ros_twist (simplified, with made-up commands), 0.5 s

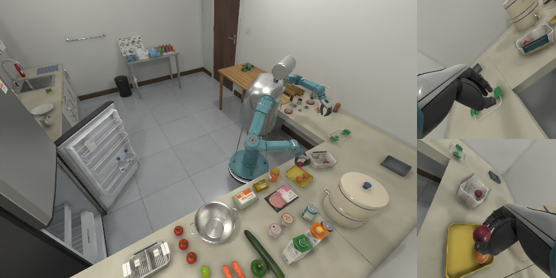R 432 -351 865, 2 1 -100, 91 42 3, 41, tips 15 19 124, 21 75 125, 4 74 125. L 516 248 958, 13 -7 -99, -86 49 -14, 14, tips 15 -32 125, 21 -61 126, 4 -61 125. Base. Camera 262 -1455 1950, -35 64 -68, 88 47 -1

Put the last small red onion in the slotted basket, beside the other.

right_twist: {linear: {x: 0.127, y: 0.171, z: 0.071}, angular: {x: 0.07, y: -0.14, z: -0.06}}
right_gripper: {position: 0.026}
right_thumb: {thumb_x: 0.000, thumb_y: 0.000, thumb_z: 0.000}
right_index: {index_x: 0.000, index_y: 0.000, index_z: 0.000}
right_middle: {middle_x: 0.000, middle_y: 0.000, middle_z: 0.000}
left_twist: {linear: {x: 0.000, y: 0.000, z: 0.000}, angular: {x: 0.00, y: 0.00, z: 0.00}}
left_gripper: {position: 0.014}
left_thumb: {thumb_x: 0.000, thumb_y: 0.000, thumb_z: 0.000}
left_index: {index_x: 0.000, index_y: 0.000, index_z: 0.000}
left_middle: {middle_x: 0.000, middle_y: 0.000, middle_z: 0.000}
cmd_vel: {linear: {x: 0.000, y: 0.000}, angular: {z: 0.000}}
